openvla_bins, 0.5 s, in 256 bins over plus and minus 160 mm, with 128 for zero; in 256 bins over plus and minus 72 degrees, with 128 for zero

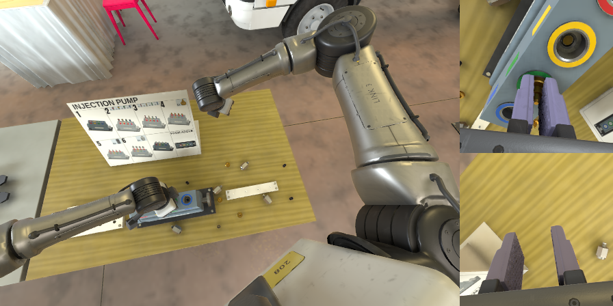R -26 -176 636, 21 -8 98, 91 39 -16, 33. L -213 174 595, 0 38 93, -56 -77 31, 10. Base. Camera 790, 0 -38 -93

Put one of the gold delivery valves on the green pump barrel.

128 128 128 128 128 128 88 128 129 131 128 128 128 68 128 128 128
